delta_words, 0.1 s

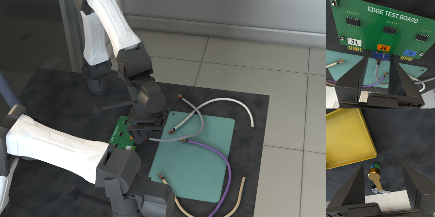R -144 995 670, 1 100 -6, 35 5 93, 75. L -106 1073 1081, 19 98 -5, 22 1 98, 44. Camera 1116, -2 67 74, 100 4 0

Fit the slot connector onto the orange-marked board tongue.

L up 6 tipaway 0
